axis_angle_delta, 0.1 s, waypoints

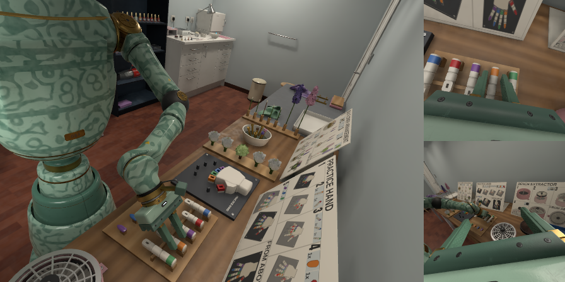R 370 -356 361, 69 70 -20, 72 -70 5, 110. L 595 18 51, 61 10 -79, 15 -99 -1, 29. Base. Camera 802 -255 572, -44 73 -53, 78 60 18

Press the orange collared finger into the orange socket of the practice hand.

right position: 0.0 0.0 0.0
left position: 0.0 0.0 -0.7; rotation: -0.50 0.73 -0.46 0.5
base: 0.0 0.0 0.0
